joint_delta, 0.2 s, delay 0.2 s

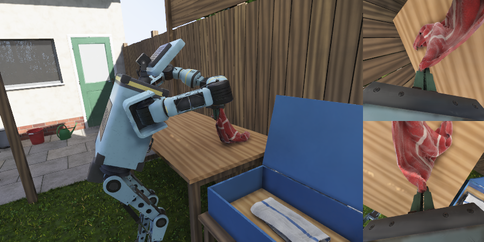R joints 131 33 -98 104 97 -74 23, 513 -92 424, 17 18 -97, 74 -67 1, 4. L joints 145 16 -127 83 101 -45 -58, 658 77 433, 49 -16 -86, -72 49 -50, 3. Torso joints 420. Base. Camera -134 -1177 776, 34 90 -28, 93 -37 -6

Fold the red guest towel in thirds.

R531479533450571423369499 L522536570506550335543501 T499 B500500500
